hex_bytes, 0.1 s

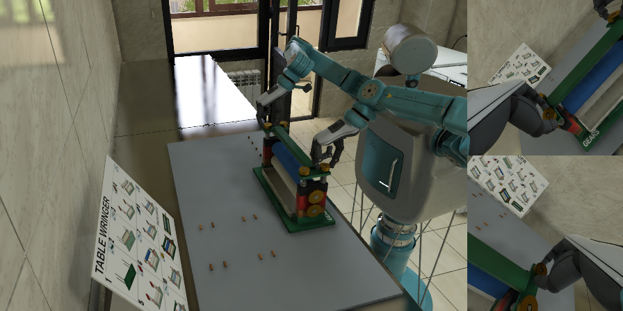R 108 501 1081, -1 100 0, -99 -1 -14, 12, tips 14 28 124, 16 66 125, 7 44 65. L 241 500 805, 0 100 -1, 99 0 14, 13, tips 16 -28 124, 16 -66 125, 7 -44 64. Base. Camera 713, -1 50 87, 100 2 0

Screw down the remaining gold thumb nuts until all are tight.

8027FF7FC7FA7F3623E037FB7E28027FE81D8018008008008008008007F27FD61ADBB7FF8188027FE7E880280080080D800800800
